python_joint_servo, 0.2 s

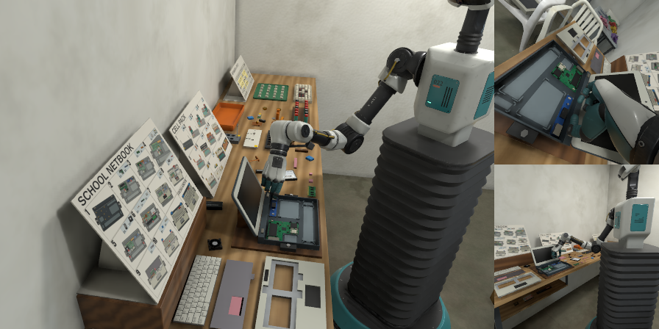R joints 21 15 96 36 -84 -41, 530 -257 69, 7 -7 -99, 71 70 0, 14, tips 17 26 106, 17 68 108, 6 43 74, -10 41 65, -22 39 58. Torso joints 379. Base. Camera 1289 524 810, -54 -67 -50, -79 61 3
arm.servo_j([0.371, 0.259, 1.670, 0.627, -1.464, -0.721])
arm.gripper.move(0.014)
arm.move_thumb(0.017, 0.026, 0.106)
arm.move_index(0.017, 0.068, 0.108)
arm.move_middle(0.006, 0.043, 0.074)
arm.move_ring(-0.010, 0.041, 0.065)
arm.move_little(-0.022, 0.039, 0.058)
torso.move(0.379)
base.move(0.000, 0.000, 0.000)

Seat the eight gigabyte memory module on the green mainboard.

arm.servo_j([0.374, 0.261, 1.674, 0.630, -1.472, -0.717])
arm.gripper.move(0.015)
arm.move_middle(0.006, 0.043, 0.073)
arm.move_ring(-0.010, 0.040, 0.066)
arm.move_little(-0.021, 0.039, 0.060)
